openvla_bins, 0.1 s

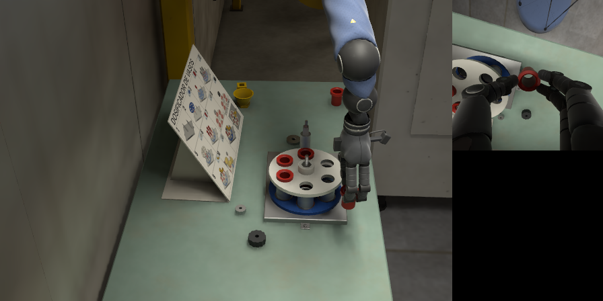R 305 93 1602, 3 81 59, 11 59 -80, 35, tips 0 -29 175, 15 29 177, -15 28 177. Base. Camera 2009, -3 -80 -60

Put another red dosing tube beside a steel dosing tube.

125 113 139 128 133 131 34 128 128 128 128 128 128 128 128 128 128 128 128
